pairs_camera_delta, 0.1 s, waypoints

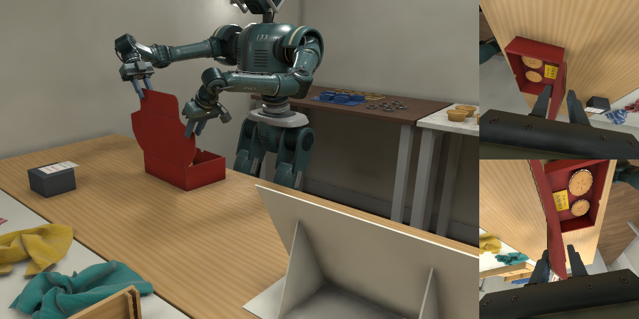R -331 -229 1549, 39 91 -14, 73 -22 65, 31. L -149 -86 1390, -36 67 65, -73 23 -64, 30. Base. Camera 586, -1 -95 -32

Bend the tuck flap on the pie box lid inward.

R: position x=+0 y=-1 z=+0 rotation rx=+0.3 ry=+0.3 rz=+0.2 grip=-7 | L: position x=+0 y=+0 z=+0 rotation rx=+0.0 ry=-0.4 rz=+0.0 grip=-7 | base forward=+0 left=+0 turn_left=+0.0
